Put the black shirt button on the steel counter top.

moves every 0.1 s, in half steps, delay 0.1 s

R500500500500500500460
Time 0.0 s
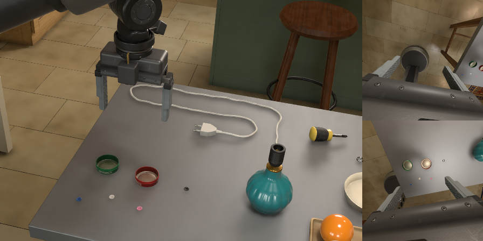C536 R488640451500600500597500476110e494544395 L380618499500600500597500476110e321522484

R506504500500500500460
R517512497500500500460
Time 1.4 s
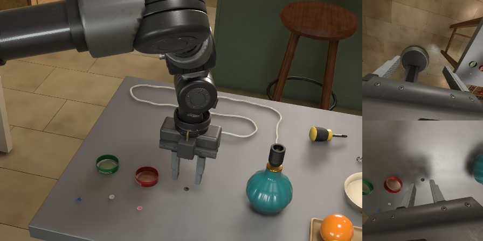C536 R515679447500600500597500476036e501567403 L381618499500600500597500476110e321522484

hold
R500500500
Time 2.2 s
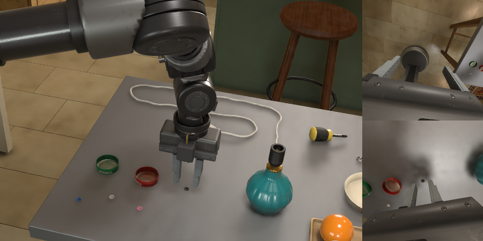C536 R515680447500600500597500476022e501567403 L380618499500600500597500476110e321522484

R500508503
R501508501
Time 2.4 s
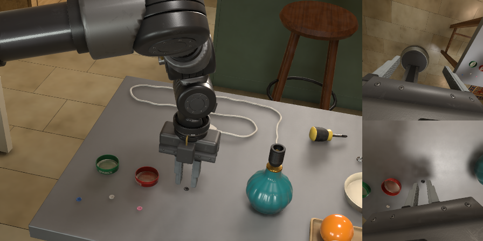C536 R515681447500600500597500476021e501568404 L380618499500600500597500476110e321522484

R500510500
R500510500
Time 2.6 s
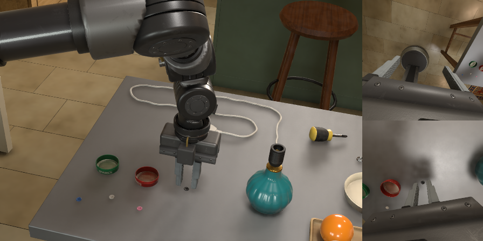C536 R515682447500600500597500476021e501568405 L380618499500600500597500476110e321522484

R500510500
R500508500
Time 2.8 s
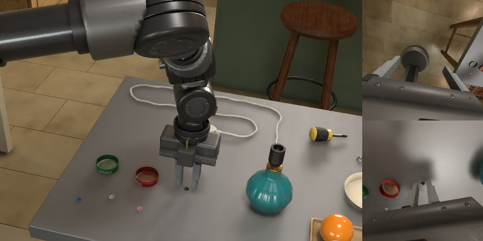C536 R515683447500600500597500476021e501569405 L380618499500600500597500476110e321522484

R501508501
R500510500
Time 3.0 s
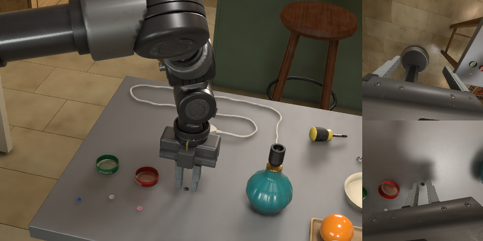C536 R515684447500600500597500476021e501570406 L380618499500600500597500476110e321522484

R500510500500500497500
R499508501
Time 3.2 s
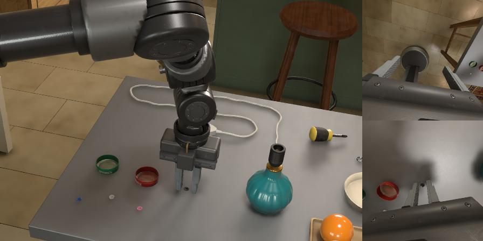C536 R515685447500600500597500476021e501570406 L380618499500600500597500476110e321522484

R500500500500500500500
R500500500
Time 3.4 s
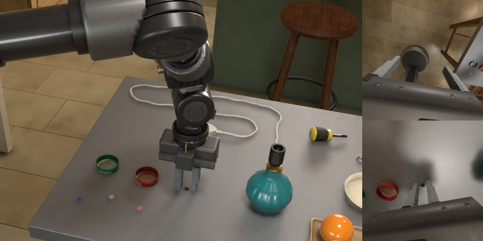C536 R515685447501600500597499476021e501570407 L380618499500600500597500476110e321522484

hold
hold
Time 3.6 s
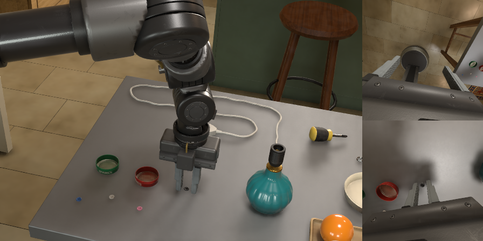C536 R515685447500600500597500476021e501570407 L381619499500600500597500476110e321522484

hold
hold
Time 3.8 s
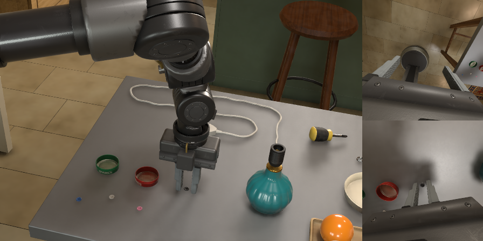C536 R515685447500600500597500476021e501570407 L380618499500600500597500476110e321522484

R500500500500500500496
hold
hold
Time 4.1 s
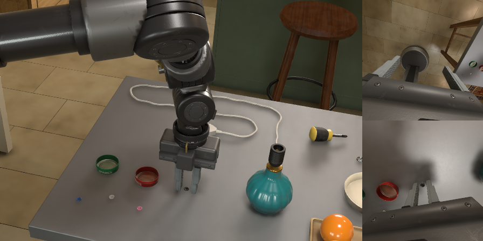C536 R515685447500600500597500476021e501570407 L380618499500600500597500476110e321522484

R500500500500500500496
hold
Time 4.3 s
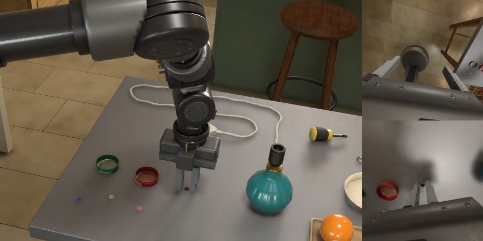C536 R515685447500600500597500476017e501570406 L380618499500600500597500476110e321522484

R500500500500500500497
hold
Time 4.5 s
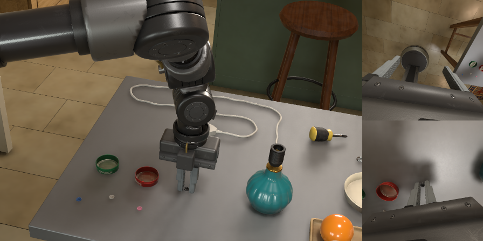C536 R515685447500600500597500476013e501570406 L380618499500600500597500476110e321522484

R500500500500500500497
hold
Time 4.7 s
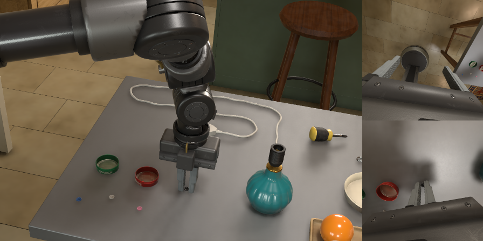C536 R515685447500600500597500476011e501570406 L380618499500600500597500476110e321522484

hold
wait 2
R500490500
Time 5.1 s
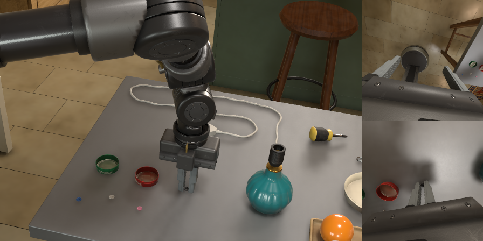C536 R515685447500600500597500476010e501570406 L380618499500600500597500476110e321522484

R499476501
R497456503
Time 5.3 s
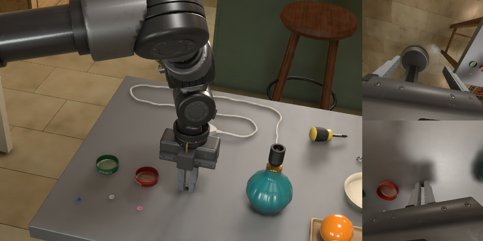C536 R515684447500600500597500476010e501570406 L380618499500600500597500476110e321522484

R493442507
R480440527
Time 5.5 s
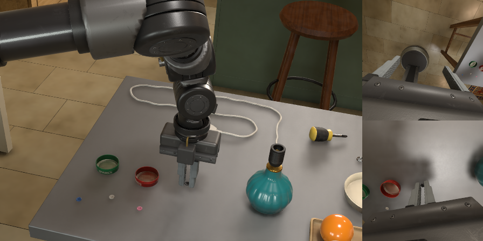C536 R515680448500600500597500476010e501567404 L381618499500600500597500476110e321522484

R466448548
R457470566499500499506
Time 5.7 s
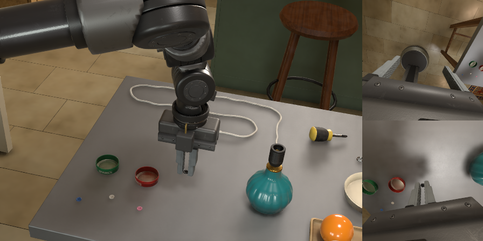C536 R513673450500600500597500476011e500564404 L380618499500600500597500476110e321522484

R450490574
R451502575
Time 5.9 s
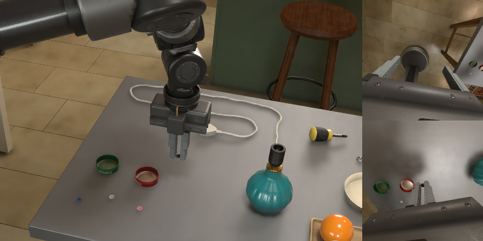C536 R509669457501600500597499476010e498560410 L380618499500600500597500476110e321522484

R452508571501500501500
R461524556
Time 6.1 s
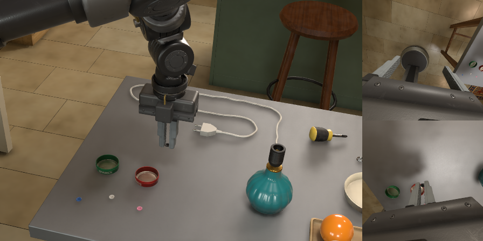C536 R503669466501600499597499476010e496559419 L380618499500600500597500476110e321522484

R471540542
R485548524
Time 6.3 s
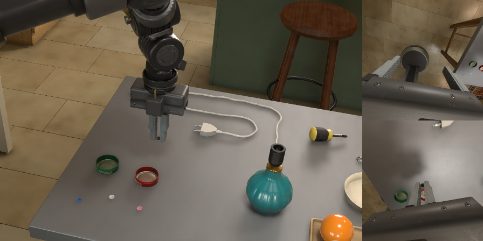C536 R499672472501600499597499476010e494560426 L380618499500600500597500476110e321522484

R495548509
R499540501
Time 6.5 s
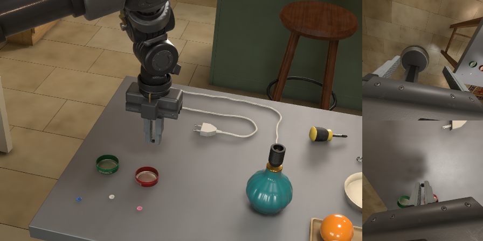C536 R497677475501600499597499476010e493563431 L380618499500600500597500476110e321522484

R500530500e496514516
R500520500e492502517
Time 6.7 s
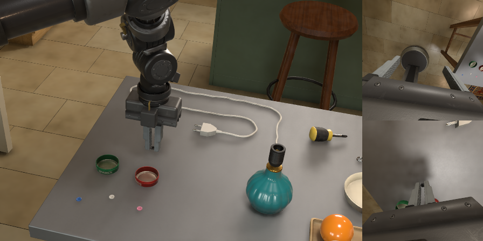C536 R497682475500600500597499476010e493567432 L381618499500600500597500476110e321522484

R500512500e492496514
Re496498507
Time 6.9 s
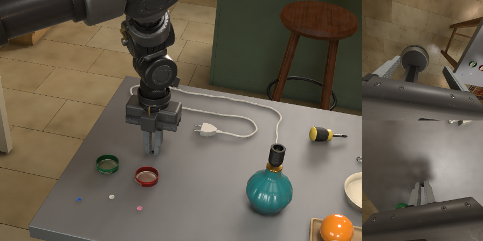C536 R497685475500600500597500476010e492567435 L381618499500600500597500476110e321522484

hold
hold
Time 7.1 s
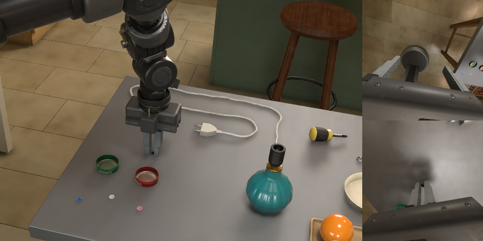C536 R497685475501600500597499476010e491567435 L380618499500600500597500476110e321522484

R499500499500500500530
hold
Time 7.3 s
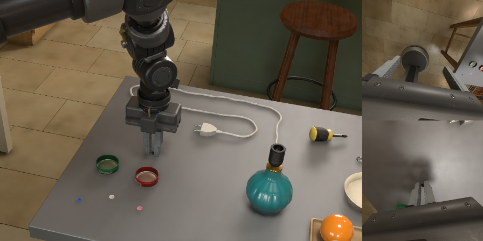C536 R497685475500600500597500476010e491567435 L380618499500600500597500476110e321522484

hold
R500500500
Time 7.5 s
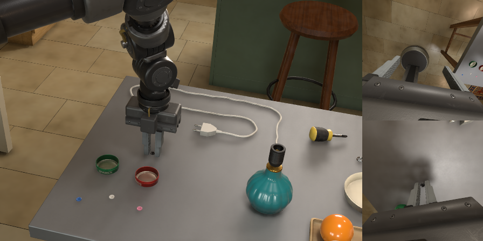C536 R497685475500600500597500476021e491567435 L380618499500600500597500476110e321522484

hold
hold
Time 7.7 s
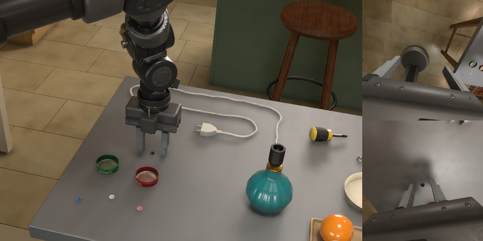C536 R497685475500600500597500476040e491567435 L380618499500600500597500476110e321522484

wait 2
R500498500
R500488500
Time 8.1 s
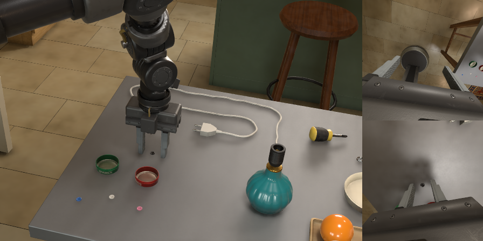C536 R497685475500600500597500476040e491567435 L380618499500600500597500476110e321522484

R499472499
R496444496
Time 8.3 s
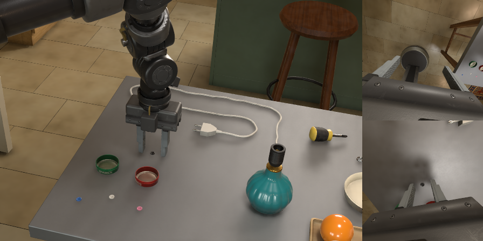C536 R497683475500600500597500476040e491566435 L380619499500600500597500476110e321522484

R491420492
R486410489
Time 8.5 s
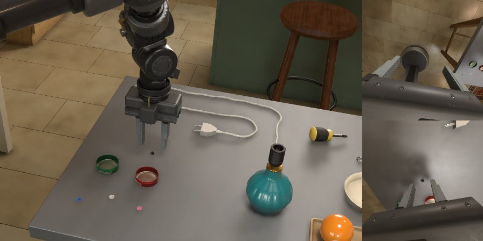C536 R496676475500600500597500476040e492562433 L381619499500600500597500476110e321522484

R484416485
R487436488
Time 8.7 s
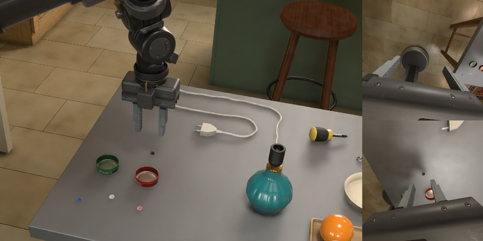C536 R494666473501600501597500476040e491555428 L380618499500600500597500476110e321522484

R491462492
R496484496
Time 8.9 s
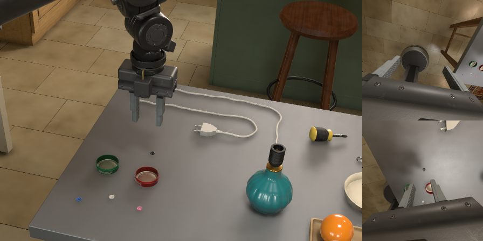C536 R493660472501600501597500476040e491551424 L380618499500600500597500476110e321522484

hold
hold
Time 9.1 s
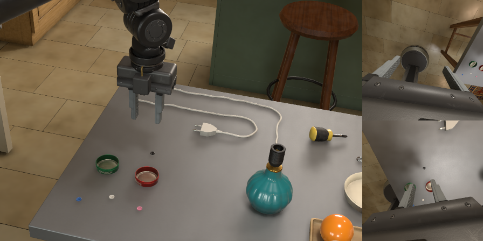C536 R493659472501600500597500476040e491549423 L380618499500600500597500476110e321522484

hold
hold
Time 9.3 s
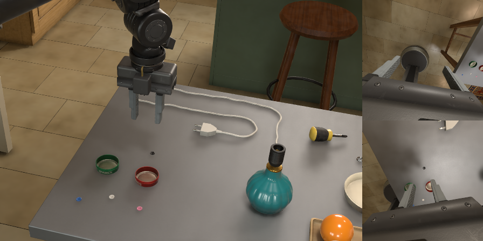C536 R493659472500600500597500476040e491549423 L380618499500600500597500476110e321522484

hold
hold
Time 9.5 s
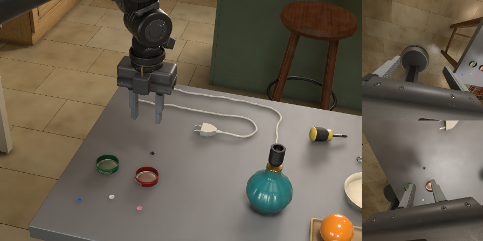C536 R493659472500600500597500476040e491549423 L380618499500600500597500476110e321522484

hold
hold
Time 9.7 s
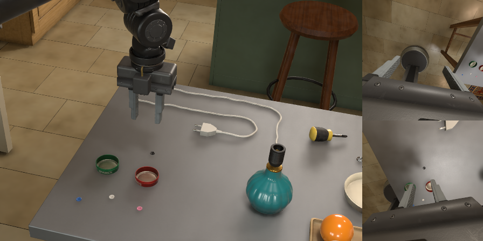C536 R493659472500600500597500476040e491549423 L380618499500600500597500476110e321522484

hold
hold
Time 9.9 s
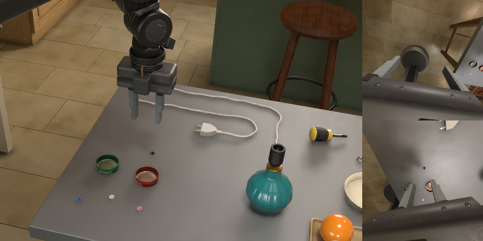C536 R493659472500600500597500476040e491549423 L380618499500600500597500476110e321522484

done
